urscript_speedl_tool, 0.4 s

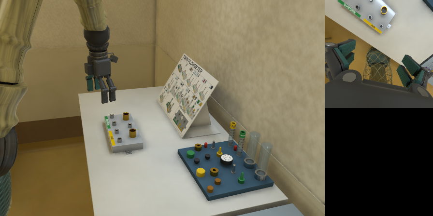R -213 474 1027, 0 100 0, 58 1 -82, 112. Base. Camera 743, 1 45 89, 100 -3 0

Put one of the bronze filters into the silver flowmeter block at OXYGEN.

speedl(in_tool([0.134, 0.190, 0.002, 0.00, 0.00, 0.29]), a=5)
rq_move(0)
set_base([0.000, 0.000, 0.000])
